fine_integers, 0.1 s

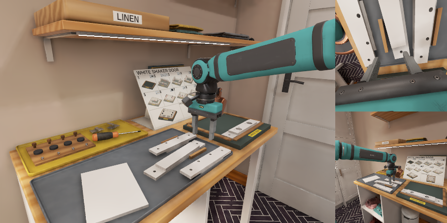R 516 178 68, 0 -1 -100, 79 61 0, 58. Base. Camera -92 430 352, 94 -18 -30, -19 -98 1
51585,17840,6793,13843,28139,-56,5810,0,0,0

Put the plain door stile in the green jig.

48286,24643,6273,13509,28397,-10,5811,-10,16,0
